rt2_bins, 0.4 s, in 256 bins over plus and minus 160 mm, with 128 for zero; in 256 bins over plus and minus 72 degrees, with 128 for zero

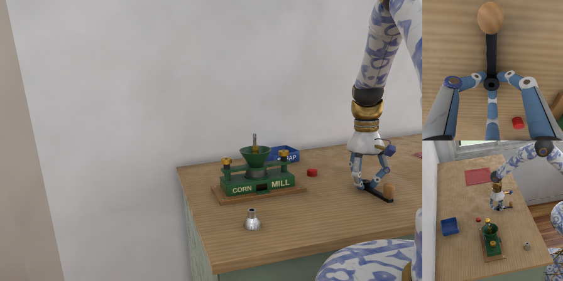R 528 -185 17, 0 0 -100, 49 87 0, 23, tips 0 -21 146, 16 8 146, -17 9 146. Base. Camera -213 364 369, 96 -17 -23, -19 -98 -8

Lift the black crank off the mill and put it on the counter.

0 128 128 128 128 128 127 203 128 122 130 134 133 130 122 132 130 128 128 128
